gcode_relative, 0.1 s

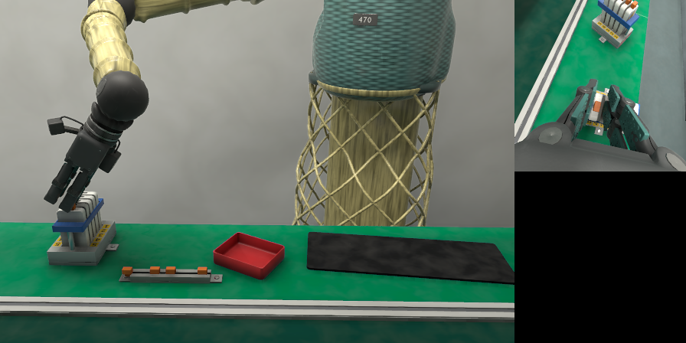R 828 -425 890, 21 -53 -82, -93 -37 1, 21. Base. Camera 1420 215 1257, -86 -36 -37, -38 92 0

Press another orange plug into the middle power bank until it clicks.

G91 G1 X0.6 Y0.7 Z7.5
